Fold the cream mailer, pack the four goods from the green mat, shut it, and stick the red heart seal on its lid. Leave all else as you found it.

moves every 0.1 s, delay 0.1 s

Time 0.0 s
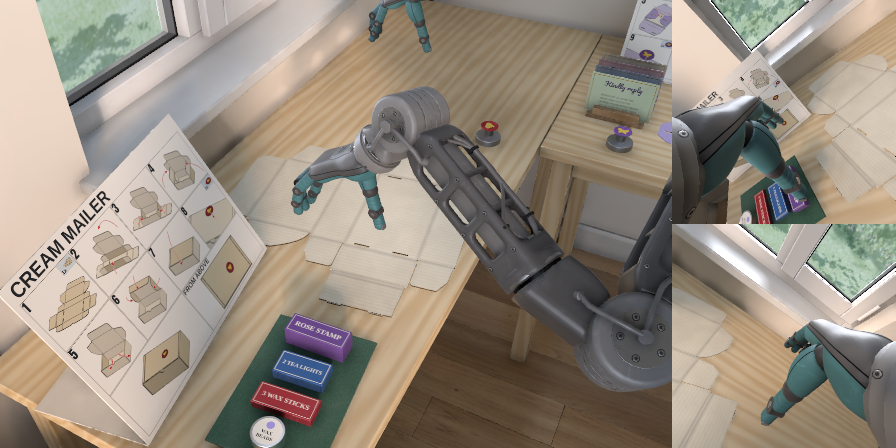C541 R528659576499600500412500547096t515488623i521606624m504606625r487607622e631628604 L499664448501600500588499452096t515512623i521394624m504394625r487393622e575648373

hold
R500497500 L500497500
R500490500e500491500 L500490500e500491500
R500481500e500482500 L500482500e500482500
R499476500e500477500 L499476500e500477500
R500478500e500477500 L500477500e500478500
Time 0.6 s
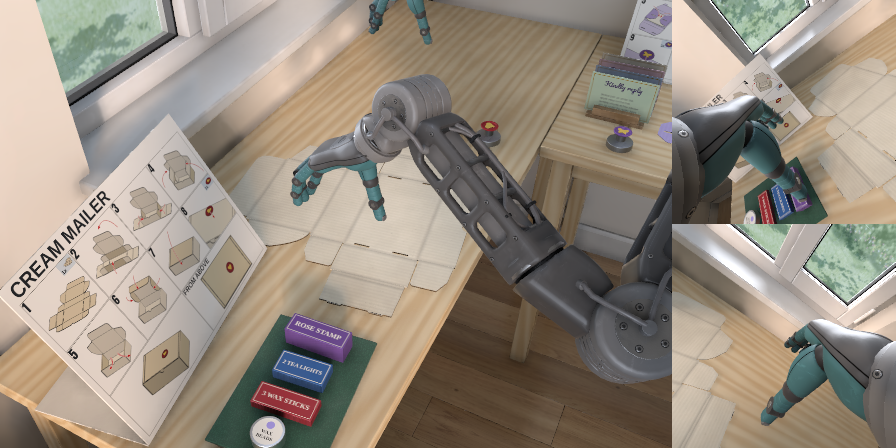C541 R528653576499600500412499547096t515488623i521606624m504606625r487607622e631622604 L499657448501600500588499452096t515512623i521394624m504394625r487393622e575642373

R500481500e501479500 L500481500e501479500
R500489500e501486500 L500489500e501486500
L500497500
hold
hold
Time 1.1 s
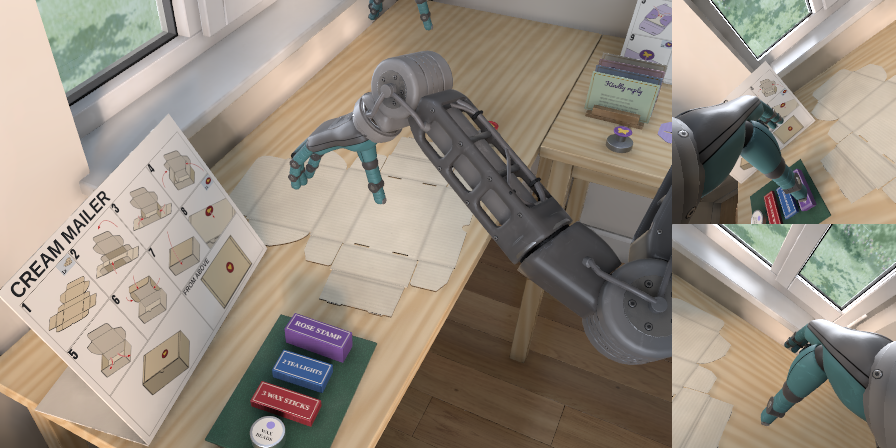C541 R528648576500600500412500547096t515488623i521606624m504606625r487607622e631616604 L499652448501600500588499452096t515512623i521394624m504394625r487393622e575636373

hold
hold
B504500505
B513500519
B525500537
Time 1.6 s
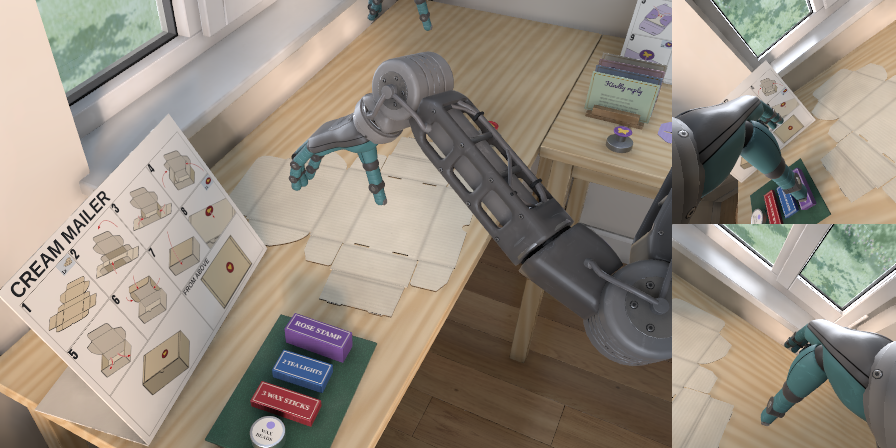C541 R526648576500600500412500547096t515488623i521606624m504606625r487607622e630616605 L499652447501600500588499453096t515512623i521394624m504394625r487393622e575636373

B536499553
B544498562
B546496566
B543494563
B535493554
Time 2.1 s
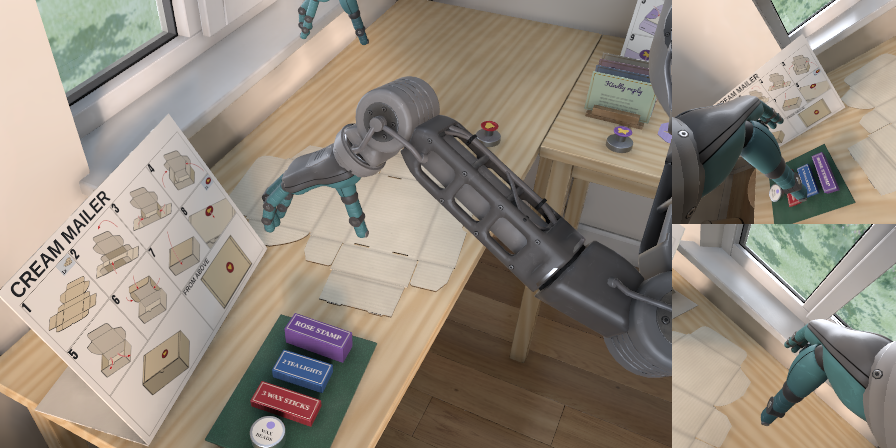C541 R488647555499600500403500526096t515488623i521606624m504606625r487607622e582616606 L490651424500600500596500474096t515512623i521394624m504394625r487393622e582636368

B525494539
B513496521
R502501500
hold
hold
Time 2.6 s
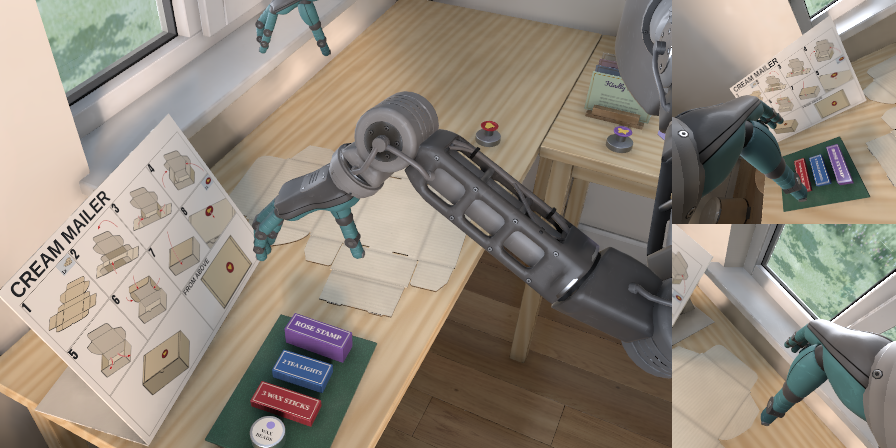C541 R477647548500600500402500518096t515488623i521606624m504606625r487607622e567616606 L490652417501600500598499481096t515512623i521394624m504394625r487393622e585636368

hold
hold
hold
hold
hold
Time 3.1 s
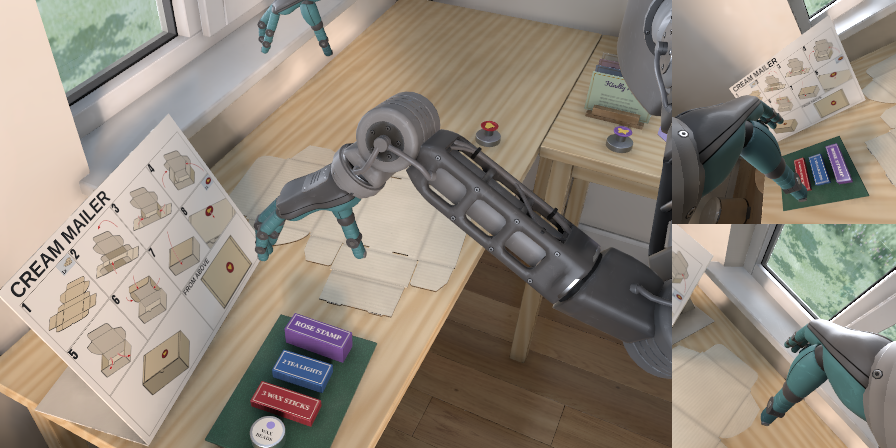C541 R478648548500600500402500518096t515488623i521606624m504606625r487607622e567616606 L490652417501600500598499481096t515512623i521394624m504394625r487393622e585636368

hold
R501501499499500500500
R502502496496500499500
R503504491493501499500e502501502
R505506487489502498500e503501503
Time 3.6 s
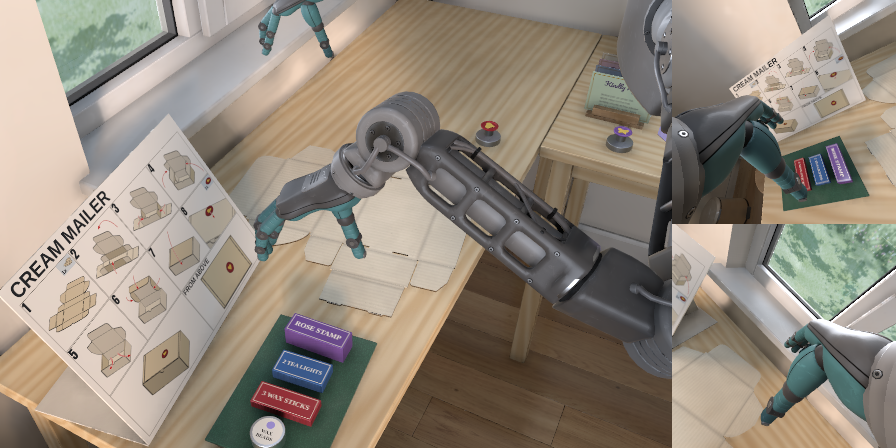C541 R478648546500600496402501518096t515488623i521606624m504606625r487607622e568617606 L490652417501600500598499481096t515512623i521394624m504394625r487393622e585636368

R508508483485503497500e505503505
R510508479481504496500e506505505
R512508475477505495500e507505506
R514506472473507493500e509505508
R517504470470509491500e510505509
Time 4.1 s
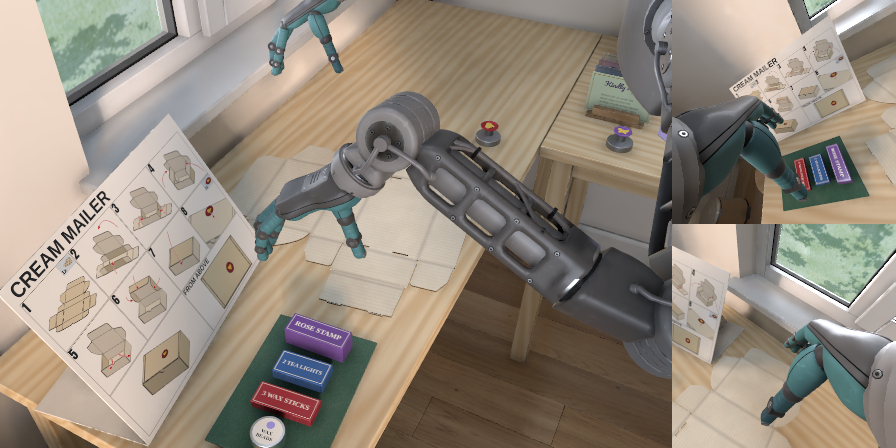C541 R483652534506593464404515523096t515488623i521606624m504606625r487607622e570618608 L490651417501600500598499481096t515512623i521394624m504394625r487393622e585636368

R519499469467510488500e511506509
R520495469464512485500e512507509
R519490470461515482500e514508510
R519485473459517479500e515508510
R517480477458519475500e516507511
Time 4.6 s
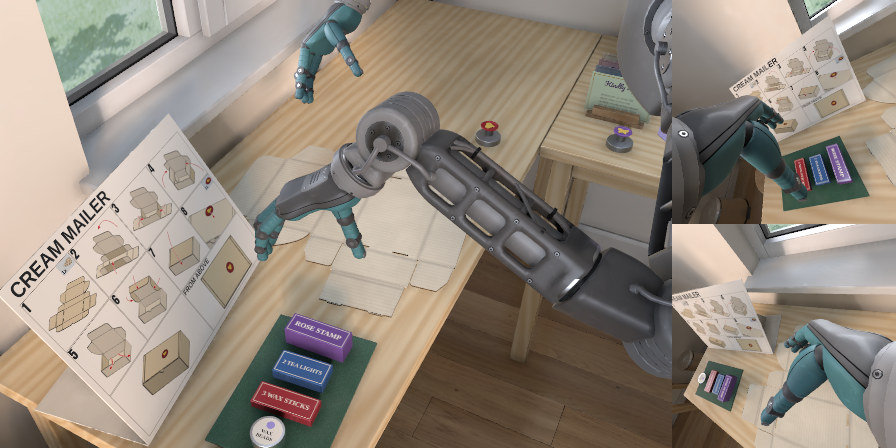C541 R495646515510543410422559519096t515488623i521606624m504606625r487607622e577622614 L490651417501600500598499481096t515512623i521394624m504394625r487393622e585636368

R513476483457520471500e516506511
R509474490456521468500e517506511
R504474499455523464500e518506511
R499477508455524461500e519506511
R495482516455524458500e519506510
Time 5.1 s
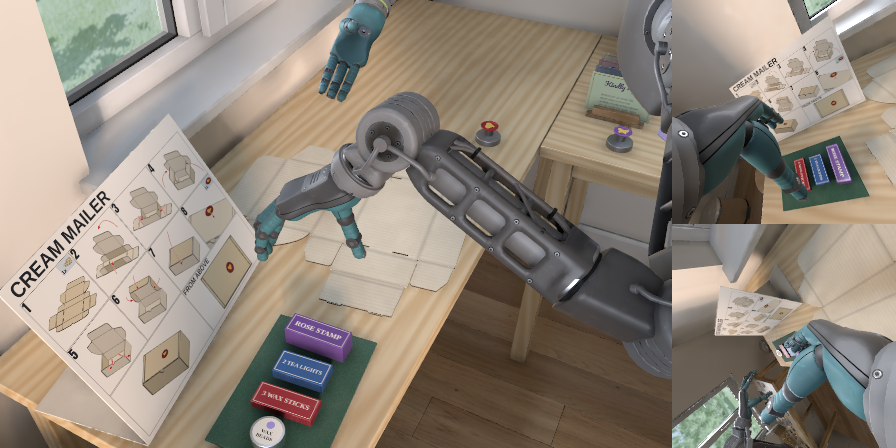C541 R497631512473469409472593477096t515488623i521606624m504606625r487607622e586625620 L490652417501600500598499481096t515512623i521394624m504394625r487393622e585636368

R491488523455524456500e520505510
R489496529454524455500e520504510
R489506535455524454500
R491518538456525453500
R494526539457525454500
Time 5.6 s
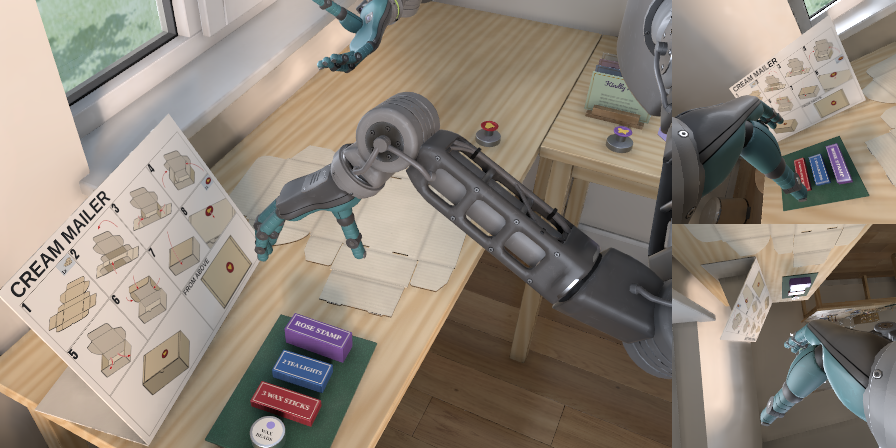C541 R490629528416462461512557419096t515488623i521606624m504606625r487607622e594626624 L490652417501600500598499481096t515512623i521394624m504394625r487393622e585636368

R499535539458525455500
R505541538459526456500
R512545535461527457500
R518548532464527459500
R524548528467526461500e516496506
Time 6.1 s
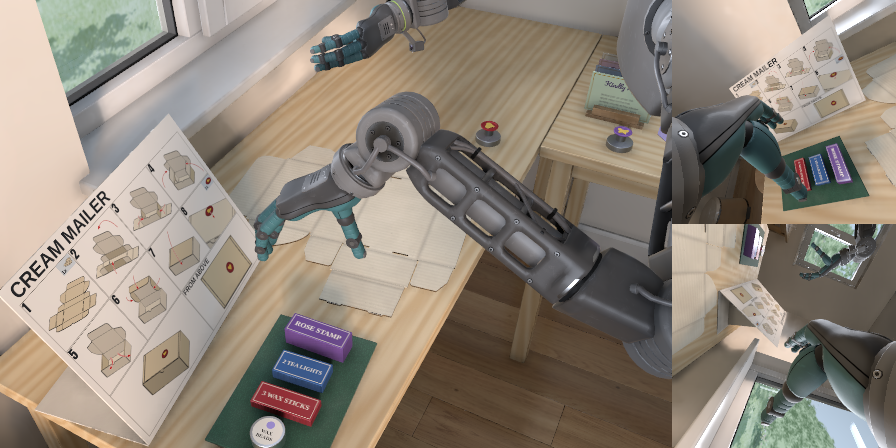C541 R491652549406532511483485403096t515488623i521606624m504606625r487607622e604627629 L490652417501600500598499481096t515512623i521394624m504394625r487393622e585636368

R530547524470526463500e515495506
R533544520473526466500e514495506
R536541515477525468500e512496505
R536536512480524471500e511496504
R536531509483522474500
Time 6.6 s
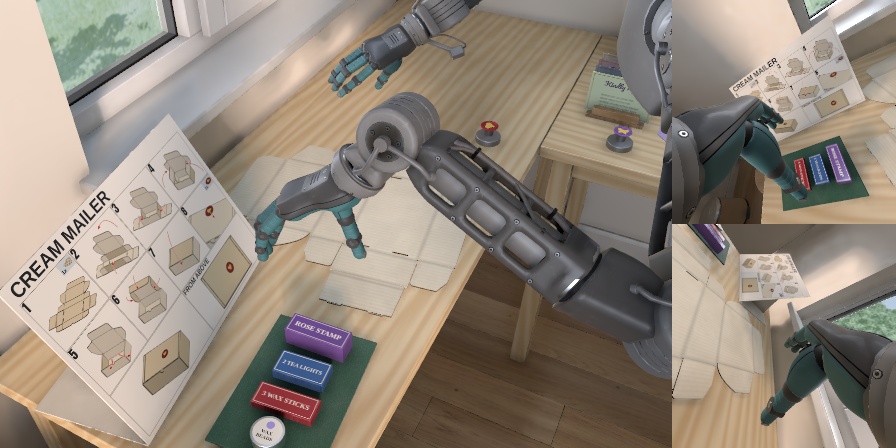C541 R512680561458590514424473441096t515488623i521606624m504606625r487607622e613625632 L490651417501600500598499481096t515512623i521394624m504394625r487393622e585636368

R534526508486520477500
R531521506489517480500
R527516505492514483500
R522512503494511486500
R517508501495509490500
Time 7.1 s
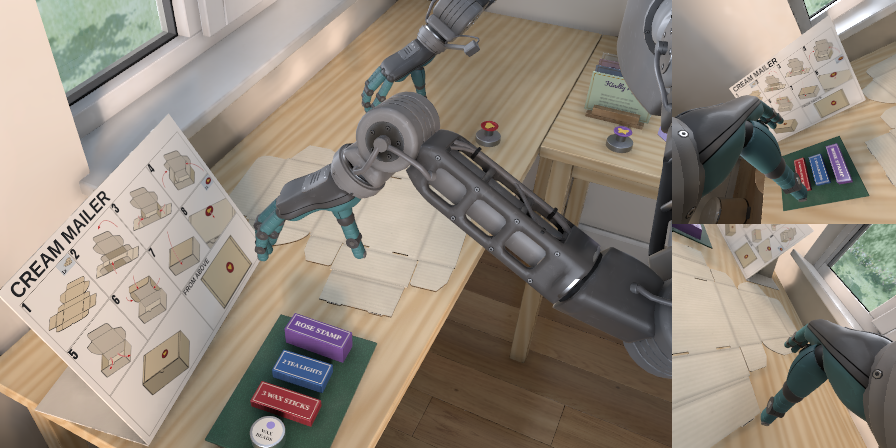C541 R529691564494600503405495470096t515488623i521606624m504606625r487607622e618624633 L490652417501600500598499481096t515512623i521394624m504394625r487393622e585636368

R511505501497506493500
R505503501
R501501501
R500500500500500500500
hold
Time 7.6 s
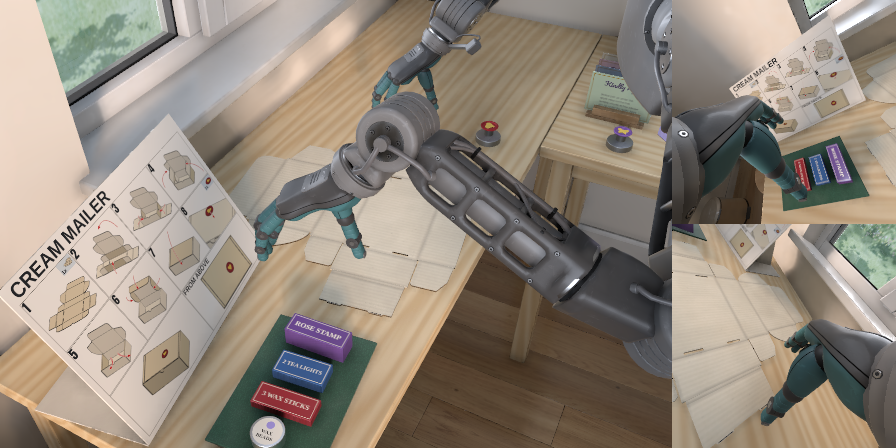C541 R532692564500600500403500475096t515488623i521606624m504606625r487607622e618623633 L490652417501600500598499481096t515512623i521394624m504394625r487393622e585636368

hold
R507500488499497501500 L504517519500502499500
R514501476499495503500 L509535538499504498500
R518501471499494503500 L512544548499505497500
R518500472499493503500 L512543548499504497500
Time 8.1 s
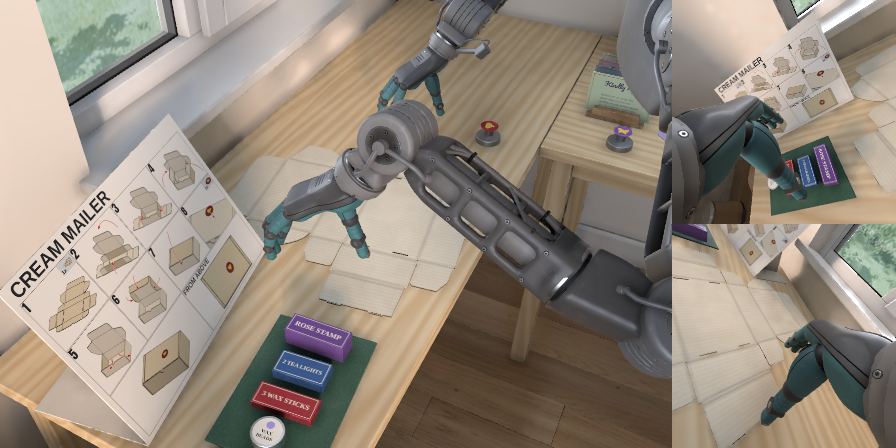C541 R535693558498600499404497471096t515488623i521606624m504606625r487607622e619625633 L492661427503600499597497477096t515512623i521394624m504394625r487393622e585638370

R517500471499493503500e499506498 L511542547500504497500
R517502472499494504500 L511543547500504497500
R515507474499494503500 L512543547499505497500
R514512477499495502500 L511543546499505498500
R510517483499496502500 L509544540500504498500
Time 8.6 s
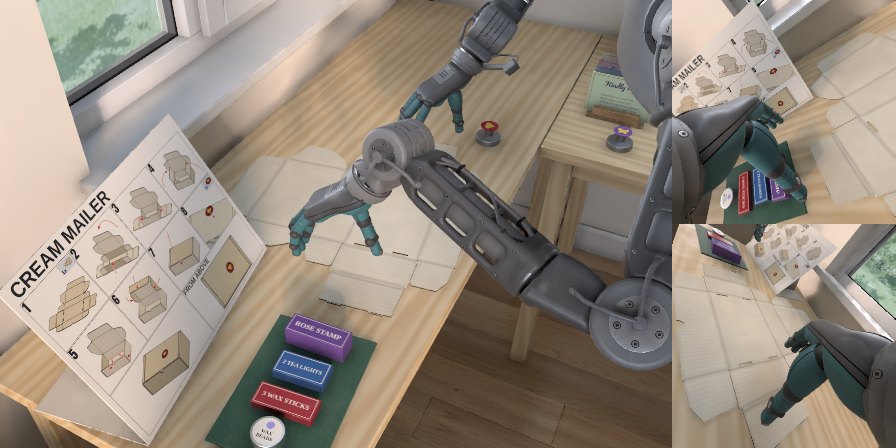C541 R544694544492600497409492460096t515488623i521606624m504606625r487607622e618629631 L498683452508600497595491470096t515512623i521394624m504394625r487393622e581650381

R508522488499497501500 L508546532500503498500
R504524494 L506547520
R502522497 L503545511500501500500
R501514499 L501528504
L500510500
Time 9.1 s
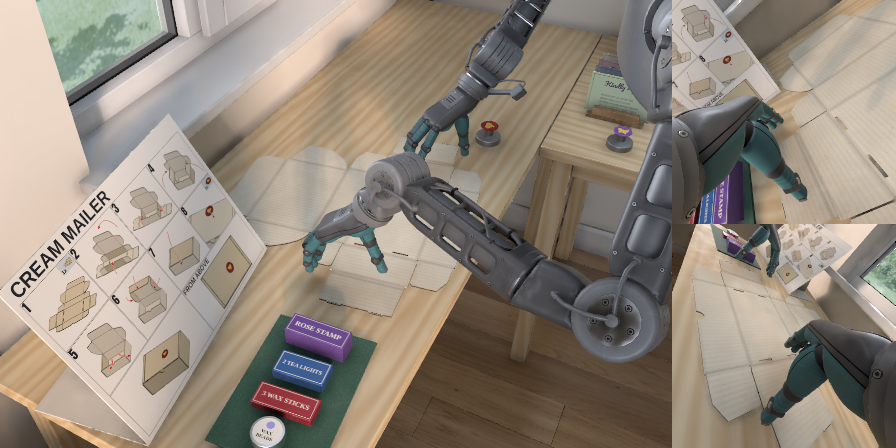C541 R547705539491600496410490457096t515488623i521606624m504606625r487607622e619636627 L501706464510599496593489466096t515512623i521394624m504394625r487393622e582660392

R499500500
hold
R500502500 L500501500
R500510501500500501500 L501508502
R500517501 L502516503
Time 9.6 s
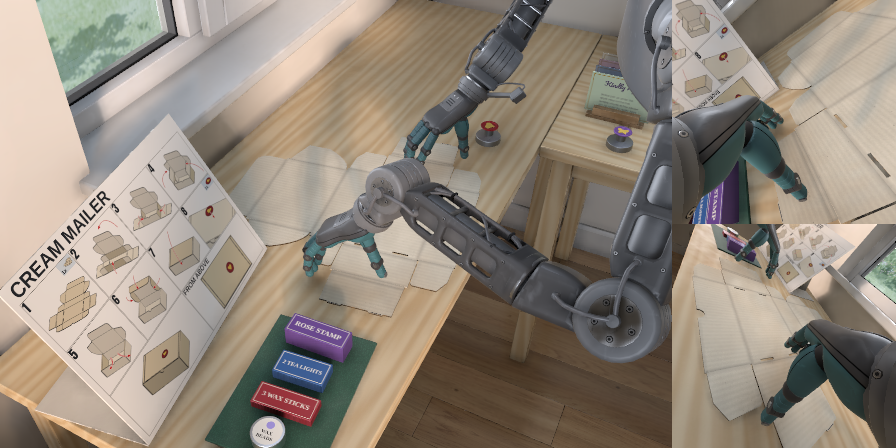C541 R547707539491599496410490457096t515488623i521606624m504606625r487607622e620637627 L501708464510599496593489466096t515512623i521394624m504394625r487393622e583660393

R500517501 L502517502
R500512500 L501512500
R499506500 L500506499
R500502500 L501506499499500499500
Lm499497501
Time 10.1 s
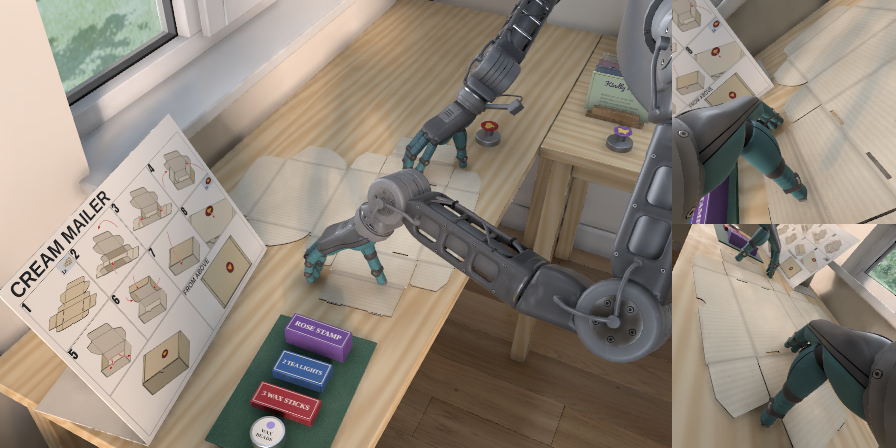C541 R546712539491599496410490457096t515486623i521606624m504606625r487607622e620639626 L501712465508600497594491466096t515512623i521394624m504396625r487393622e584661393

L502505499m499496501
R500502500t501502501 L503505499
R498501499 L506503500m500495500
R495500498 L509501502m500495500
R493500497t501504501 L510500503m500496500
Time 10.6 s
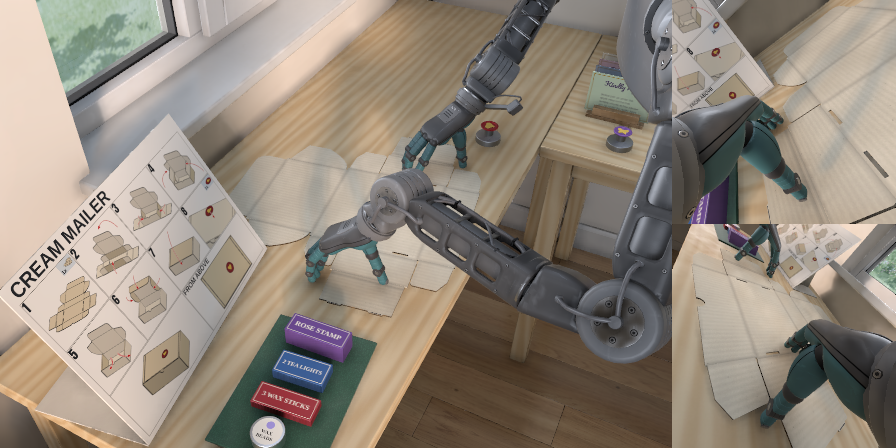C541 R545712539491600496410490457096t515486622i521606624m504606625r487607622e619640625 L503712465508600496594491466096t515512623i521394624m503391625r487393622e585662393

R492500498 L509500505m501499500
R493500506499499501500 L508500507500499499500m501501500
R494500514499497501500t500503501 L507500511500497499500m501502501
R495501523500495500500t499503501 L508501516500495499500m501503501
R495501527500494500500e500478513 L509501519500494499500
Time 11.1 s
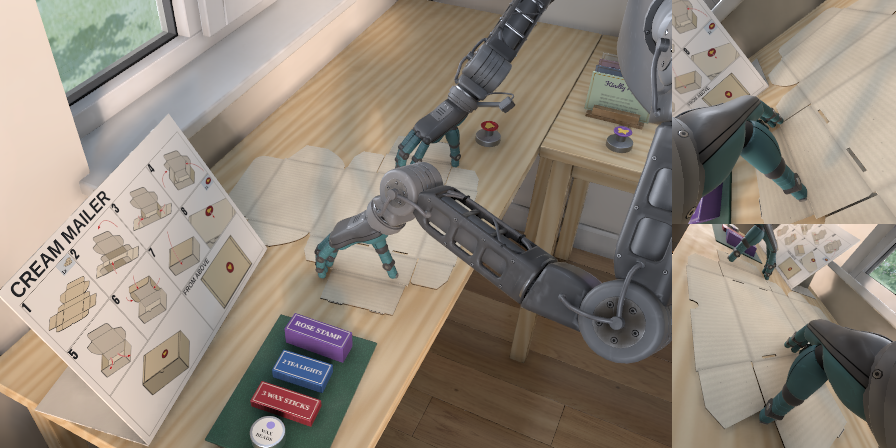C541 R542712541491599495411489455096t517488623i521606624m504606625r487607622e618639626 L506712469510599496595490469096t515512623i521394624m504390625r487393622e586663395

R494501529500494501500 L511501520500494499500m501503500
R494501528500494501500t497501500 L511501520500494500500m501503500
R495501525500495500500 L510501518500495500500m501503500
R496501521500496500500 L507501513500496499500m501503500
R500500514500497501500t497501500 L501500506
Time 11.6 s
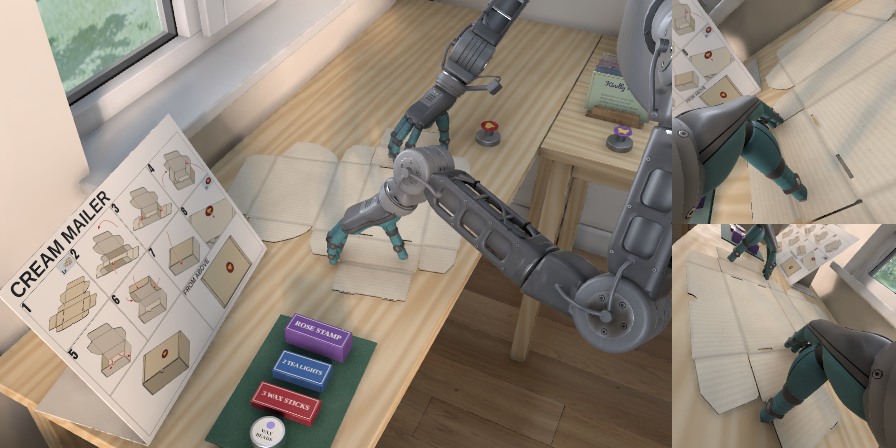C541 R539712554492599494416490446096t516489623i521606624m504606625r487607622e618628631 L511712478510599497597490479096t515512623i521394624m504393625r487393622e588668403

R504498509 L496498499
R506492504t498500499 L495492496
R504484502 L496483496m499499500
R500472501t501498500 L499472500
R497467499t502498500 L502466502
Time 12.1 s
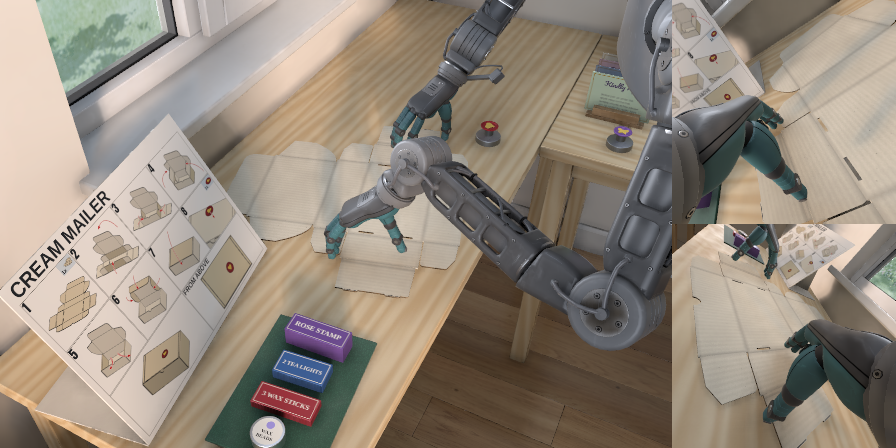C541 R541705558491599494417489445096t513489623i521606624m504606625r487607622e621622634 L510705478511599497597489480096t515512623i521394624m504395625r487393622e586668404

R496476498 L503476502m500499500
R498491499
L501500500
hold
R500500500
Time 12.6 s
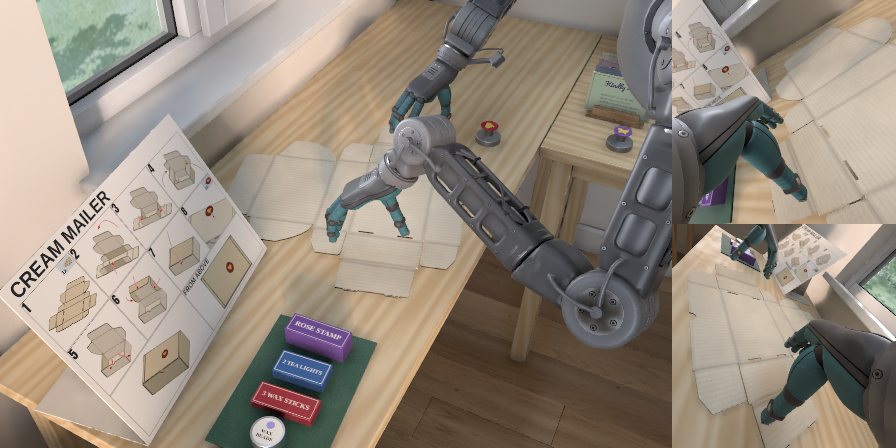C541 R540699557491599494417489445096t515488623i521606624m504606625r487607622e621619635 L511699479511599497597489480096t515512623i521394624m504394625r487393622e584668404

hold
hold
hold
hold
hold
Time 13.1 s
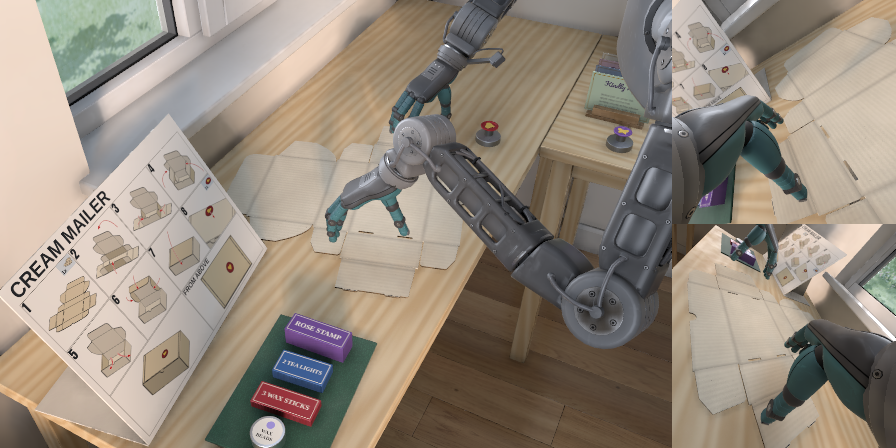C541 R540699557491599494417489445096t515488623i521606624m504606625r487607622e621619635 L511699479511599497597489480096t515512623i521394624m504394625r487393622e584668404

hold
hold
hold
hold
hold
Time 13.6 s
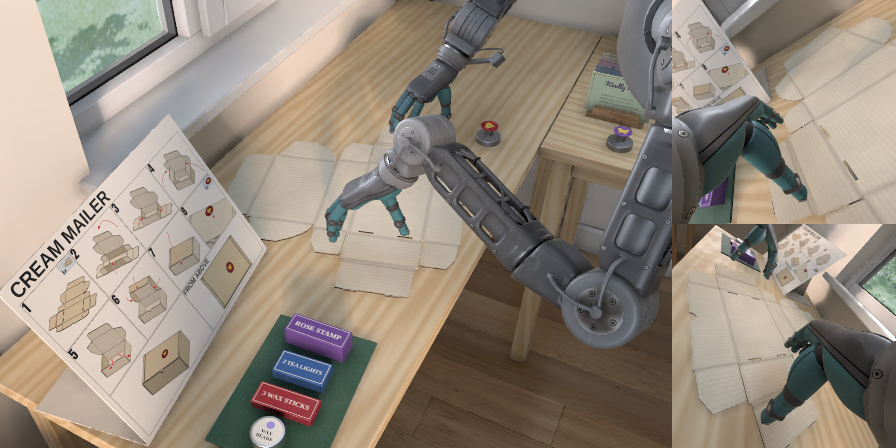C541 R540699557491599494417489445096t515488623i521606624m504606625r487607622e621619635 L510699479511599497597489480096t515512623i521394624m504394625r487393622e584668404

hold
hold
hold
hold
hold
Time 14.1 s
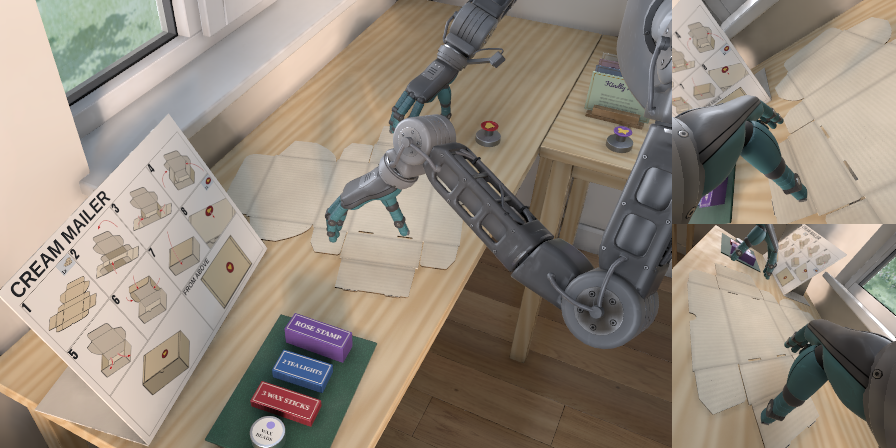C541 R540699557491599494417489445096t515488623i521606624m504606625r487607622e621619635 L511699479511599497597489480096t515512623i521394624m504394625r487393622e584668404

hold
hold
hold
hold
hold
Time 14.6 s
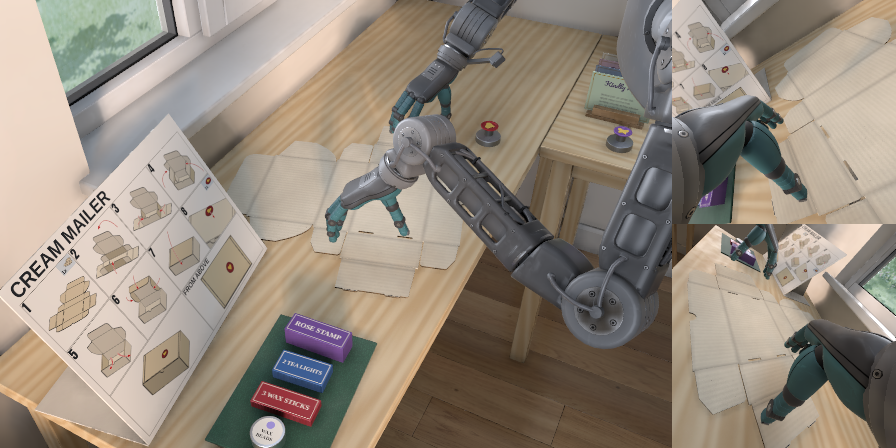C541 R540699557491599494417489445096t515488623i521606624m504606625r487607622e621619635 L511699479511599497597489480096t515512623i521394624m504394625r487393622e584668404

hold
hold
hold
hold
hold
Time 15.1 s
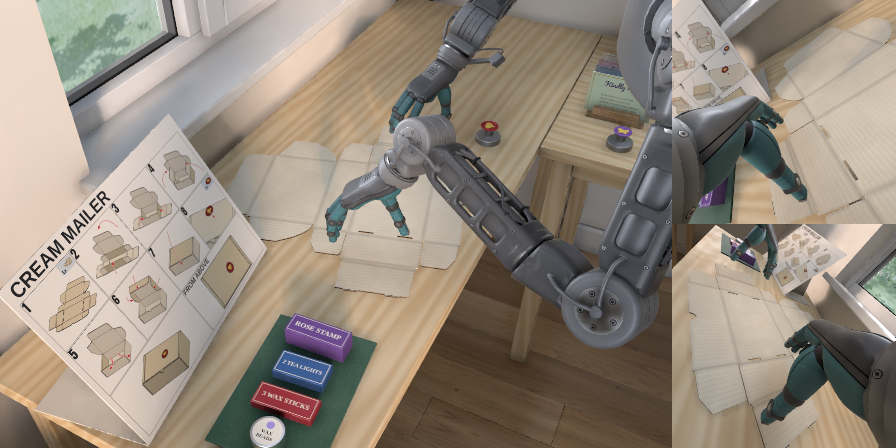C541 R540699557491599494417489445096t515488623i521606624m504606625r487607622e621619635 L511699479511599497597489480096t515512623i521394624m504394625r487393622e584668404

hold
hold
hold
hold
Lt505497501i500497499
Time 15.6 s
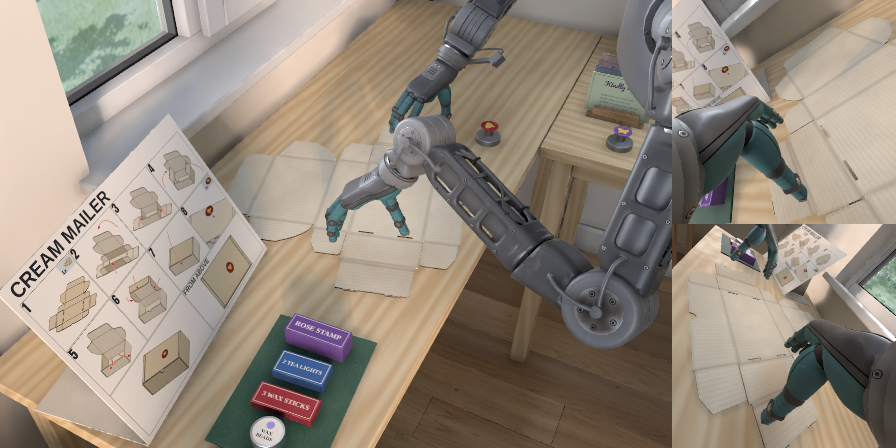C541 R540699557491599494417489445096t515488623i521606624m504606625r487607622e621619635 L511699479511599497597489480096t515512623i521394624m504394625r487393622e584668404

Lt533476502i501487494m500492499r500497499
Lt557446489i503478488m500480496r499488496
Lt553420469i505468477m500462484r497476488
Lt516412453i505474479m500464480r496473484
Lt487434461i503486487m500479486r497481487
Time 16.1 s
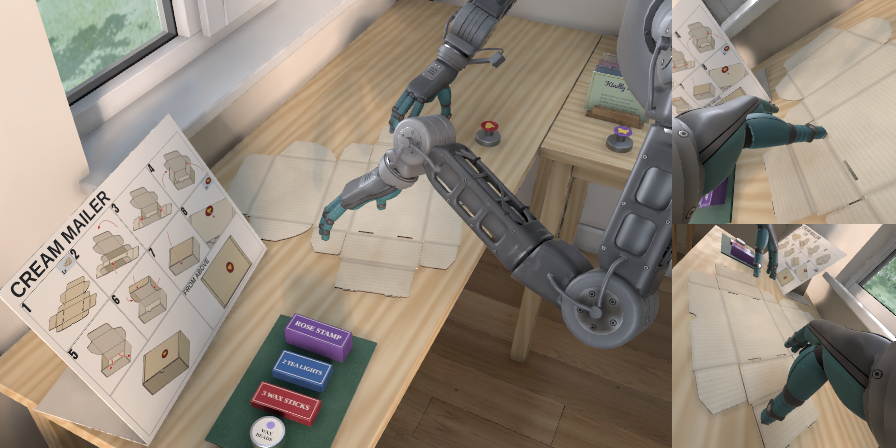C541 R540699557491599494417489445096t515488623i521606624m504606625r487607622e621619635 L511699479511599497597489480059t579434598i526362604m504357612r485370611e584668404

Lt479464478i501496495m500491491r498488490
Lt488487491i500501500m500498498
Lt497503506i501508507m500519512r500506505
Lt492511514i502515513m501576518r502549520
Lt484518517i502526519m501606482r506594499
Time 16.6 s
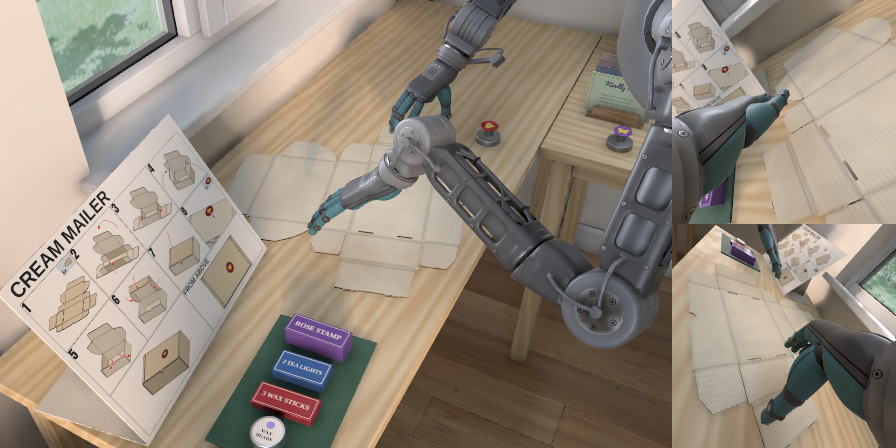C541 R540699557491599494417489445096t515488623i521606624m504606625r487607622e621619635 L510699479511599497597489480023t559401579i527364604m504361614r483364606e584668404

Lt477517512i502522514m501584446r507591452
Lt482512505m501537447r504553441
Lt489507502i500507503
Lt497503500m500500493
Lt499502501m500499495r500499495
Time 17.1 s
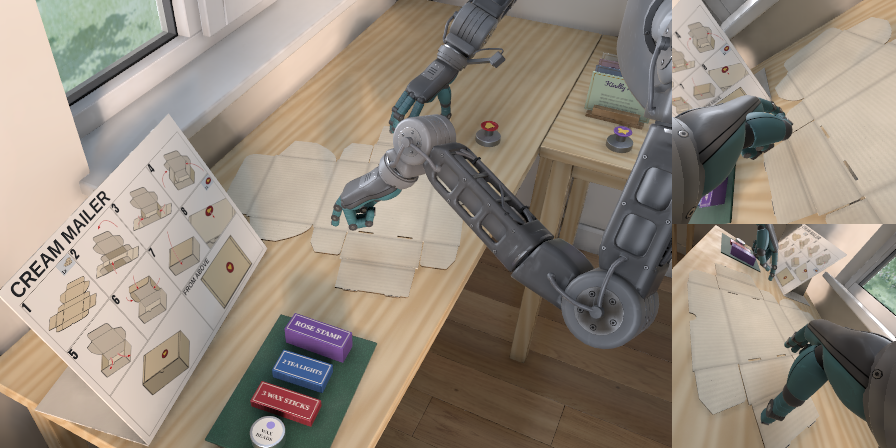C541 R540699557491599494417489445096t515488623i521606624m504606625r487607622e621619635 L511699479511599497597489480000t533420594i529389621m506461569r490464563e584668404

Lt500502500r500498496
Lt500501500
Lm500500499
Rt510502501i500505498m500502500
Rt541532500i502515493m500510498r499506498
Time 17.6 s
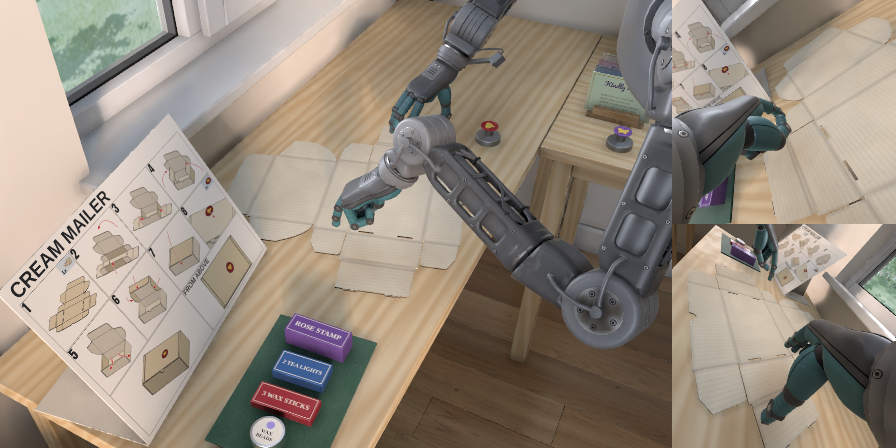C541 R540699557491599494417489445096t515488623i521606624m504606625r487607622e621619635 L511699479511599497597489480000t533422594i529390621m506460564r490462559e584668404

Rt559563485i504530481m500524494r498514495
Rt546587464i505529479m500538483r497528485
Rt503587453i504524479m500534480r496529480
Ri502511488m501517488r497521484
Rt483527483i501503497m501508492r498507494
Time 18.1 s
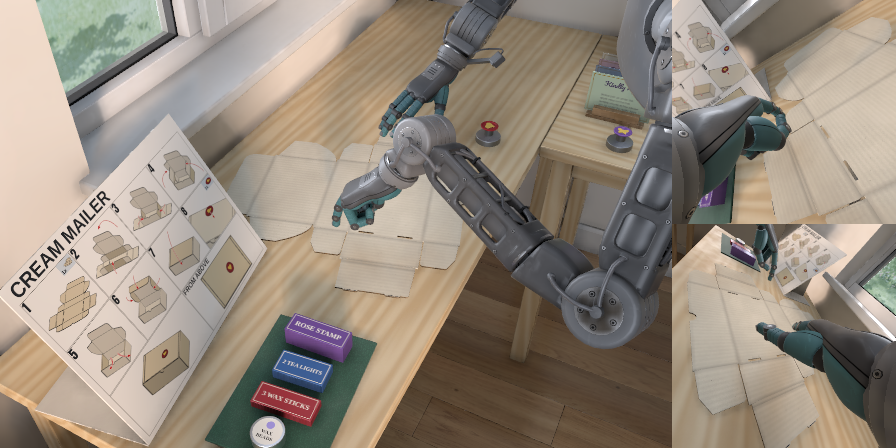C541 R540699557491599494417489445037t568594581i526641600m504649606r483640602e621619635 L510699479511599497597489480000t533422594i529390621m506460564r490462559e584668404

Rt489508497i501500500m500499501
Rt494497507i501491509m500467519r501483512
Rt489488514i502480516m500411512r504430517
Rt483482515i502478516m501396468r507400482
Rt477482510i502483511m501429440r506419448
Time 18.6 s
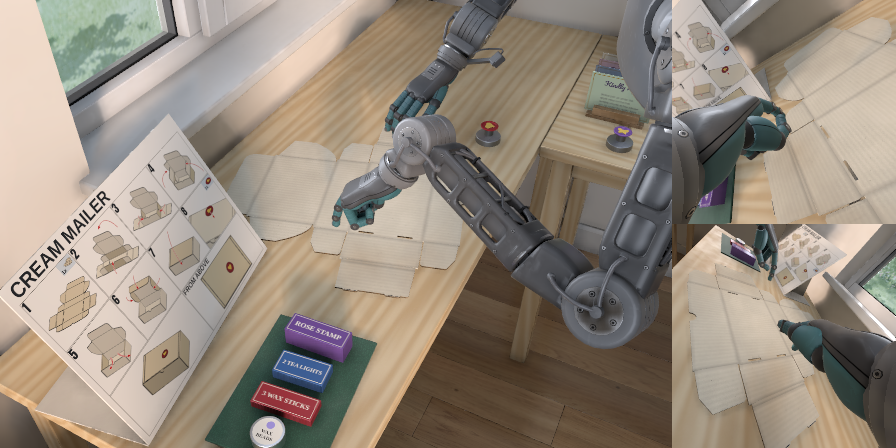C541 R540699557491599494417489445000t549590590i528623615m505564616r487572617e621619635 L510699479511599497597489480000t533422594i529390621m506460564r490462559e584668404

Rt484490505i501489506m501476449r504464445
Rt493496501i500491504
Rt499497501i500496502m500500494r500500492
R499500500t500497501i499497501r500501495 L501500501
R488498502502495497500t500497501 L518499509500500501500
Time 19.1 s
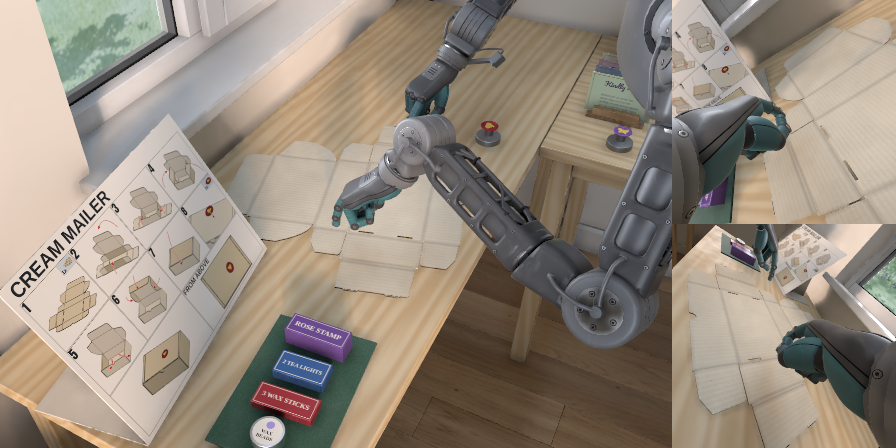C541 R540699557491599494417489445000t533579594i529611621m505540564r490536562e621619635 L511699479511599497597489480000t533422594i529390621m506460564r490462559e584668404

R474495505504488494500t500498500r500501497 L540498520500500502500
R465491507505484492500 L553498528500500502500
R463491507505483492500 L555498530501500502500
R463491505505483492500t499500500 L555497529501501502500e522507509
R464492504505483492500 L555497527500501502500e521506511
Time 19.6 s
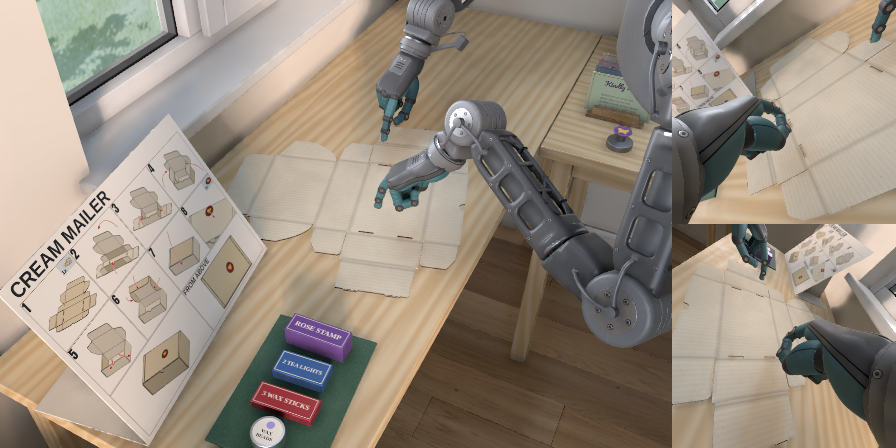C541 R524696560504600502434504425000t533578594i528610622m505540564r490537559e603618631 L535698492507600498598493479000t533422594i529390621m506460564r490462559e596672408

R465491504505483492500 L555498527500500502500e522507514
R465492506505483492500 L555498529501500502500e523507516
R464493506505483492500 L556498529501501502500
R464495505505483492500 L555498528500501502500
R468503504505485493500e459500468 L553503527500501502500
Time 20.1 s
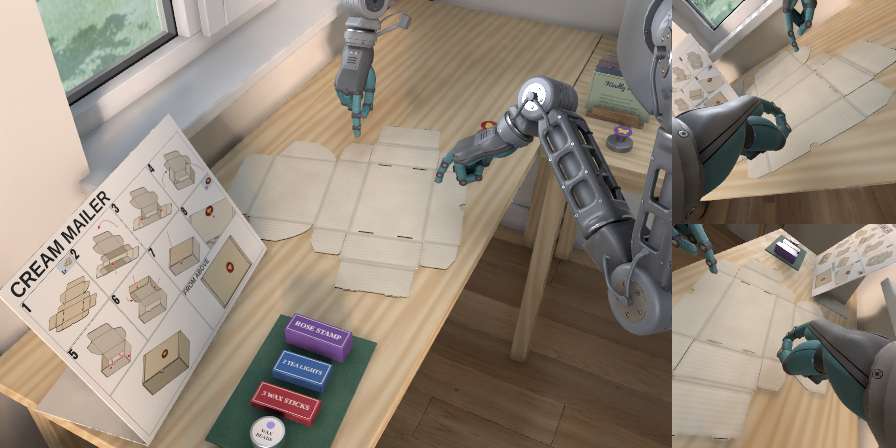C541 R506692563517598514462520410000t532578595i528610622m505540564r490537559e581619619 L564697507502600499598498479000t533422594i529390621m506460564r490462559e608675417

R472513504505487494500 L549510525
R481522503504491496500 L536523518501500501500
R490527501502495498500 L521534510e507499499
R497521501 L509528503
L502513501
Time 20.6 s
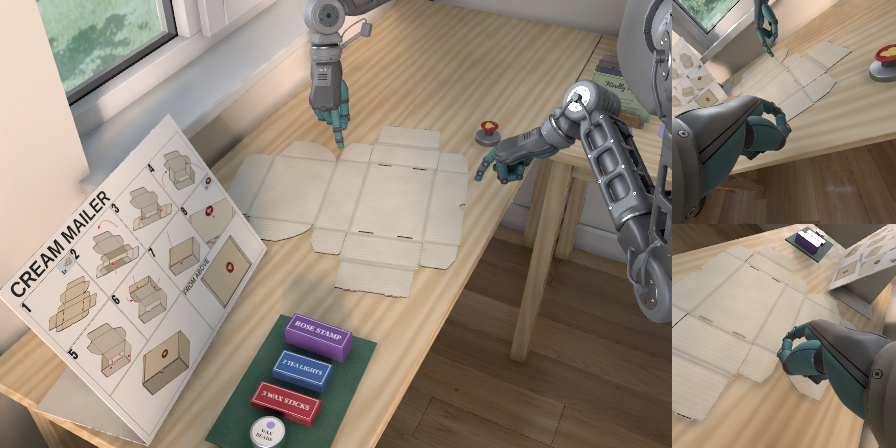C541 R498701564521595521477526406000t532578595i528610622m505540564r490537559e570623606 L580708515500600499598500479000t533422594i529390621m506460564r490462559e614675420

L500502501
hold
R500501500 L500500500
R500508500 L499504500
R500517501 L498508501
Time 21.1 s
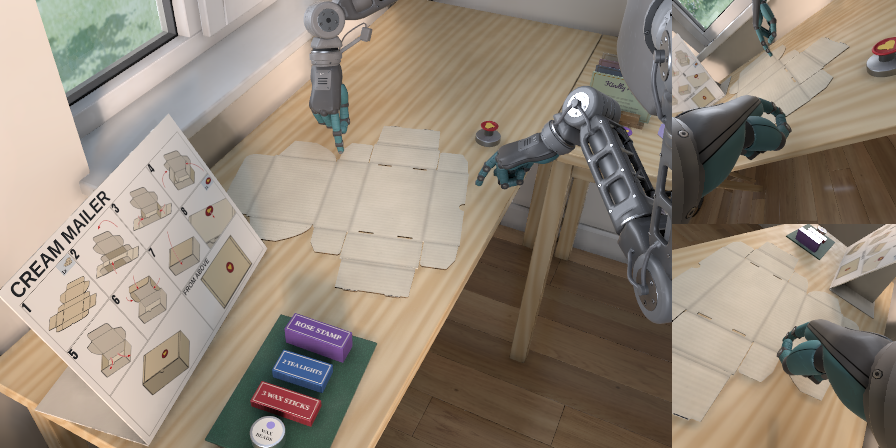C541 R497703564520595522476526406000t532578595i528610622m505540564r490537559e570623605 L580709516500600499598500478000t533422594i529390621m506460564r490462559e614675420

R501521502 L498511501
R502519502 L498511501
R502516503 L498512501
R502514505i500501499 L498511501
R503514504501500500500 L499508500
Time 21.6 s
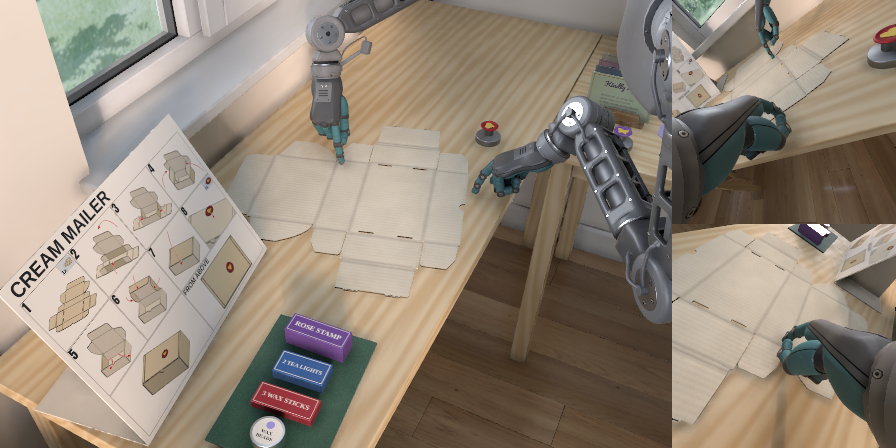C541 R497710565520596520476525406000t532578595i531610621m505540564r490537559e570627603 L579714516500600499598500478000t533422594i529390621m506460564r490462559e614675420

R505513502i497499500
hold
Ri496498501
Ri495498501
Ri495498502 L497501499499500499500
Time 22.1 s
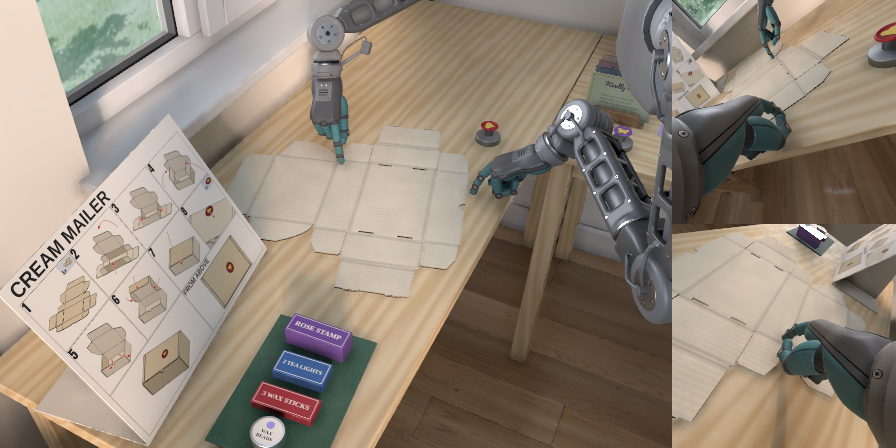C541 R497710566519597517476522405000t532578595i532613619m505540564r490537559e571628604 L578715517499600500598501478000t533422594i529390621m506460564r490462559e614675420

Ri494498502 L491500500
Ri494497502 L489500500
Ri493495502 L491500500i500501500
Ri493495502 L493502499i500497499
Ri493494502
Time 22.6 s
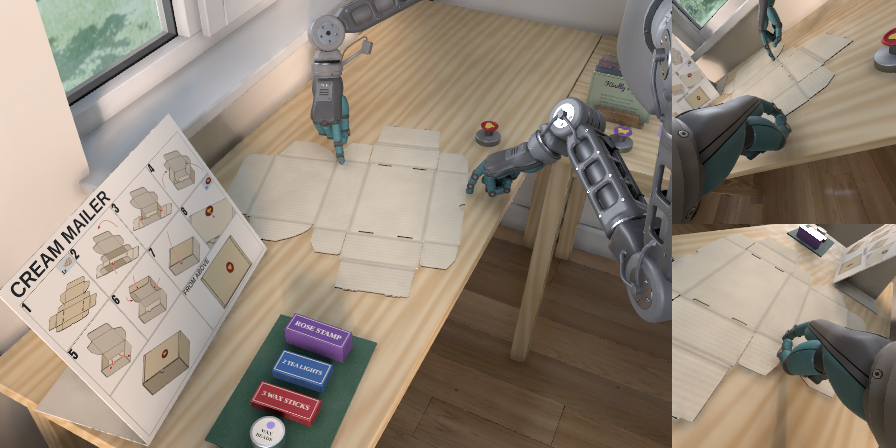C541 R497710566519597517476521405000t532578595i530612620m505540564r490537559e571628604 L575714518499600500598501478000t533422594i528397623m506460564r490462559e612675421

Ri493494503 Li500494498
Ri493493503
Li500492498
Ri493494502 L498500498i500491497
L498497498i500490497
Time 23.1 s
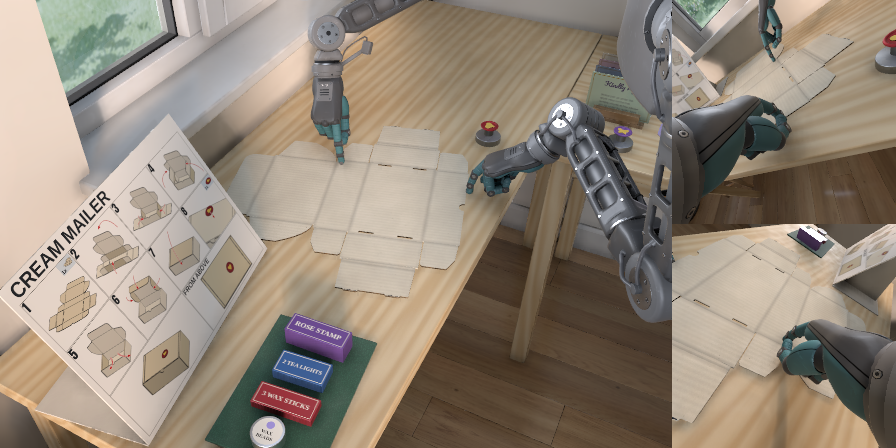C541 R497710566519597516477521405000t532578595i530611621m505540564r490537559e571628604 L575714518499600500598501478000t533422594i528397624m506460564r490462559e612675421

Ri493493502 L498495498500499501500i500489496
L499494499501500505500i501489496
Ri494492502 L499492500502500508500i502488496e496500496
L498488500502500511500i502487495
L495482501503500513500i503487495
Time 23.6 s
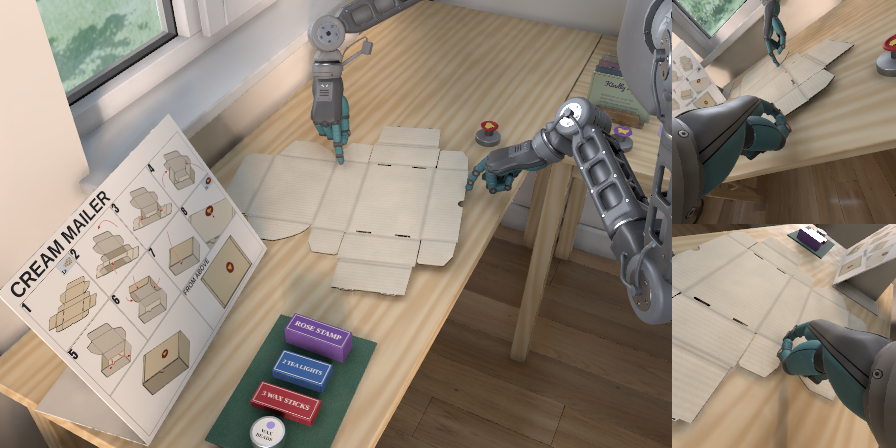C541 R497710565519597516477521405000t532578595i528610621m505540564r490537559e571628604 L574711517489599502597511478000t533422594i527395623m506460564r490462559e612675419

Ri494492503 L491476502503500514500
Ri494493503 L485468504503500514500i503486494
L478462505503500513500i504485494
Ri496492503 L470458507503500510500i504484493e483502509
Ri497492503 L463456508502499507500i504485493e479503515
